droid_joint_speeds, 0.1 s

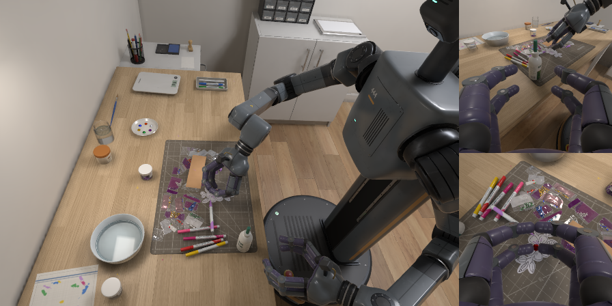R joints 31 37 -48 116 -144 66 -70, 580 47 47, 52 40 -75, 60 -80 0, 0, tips 22 -9 155, 22 7 156, -22 13 157, -22 -13 157. L joints -44 0 39 128 -85 73 -172, 402 291 93, 70 -62 -34, -66 -75 0, 66, tips 22 43 176, 22 -42 176, -22 -42 176, -22 42 176. Torso joints 550. Camera 624 567 834, -11 -66 -74, -99 6 10

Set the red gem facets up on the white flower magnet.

[-0.02, -0.01, -0.03, -0.05, -0.03, -0.06, -0.01, 1.00, 0.000, 0.000, 0.000, 0.000, 0.000, 0.000, 0.000, 0.000, 0.000, 0.000, 0.000, 0.000, 0.07, 0.02, -0.12, -0.05, -0.10, -0.07, 0.02, 0.56, 0.000, 0.000, 0.000, 0.000, 0.000, 0.000, 0.000, 0.000, 0.000, 0.000, 0.000, 0.000, -0.001]
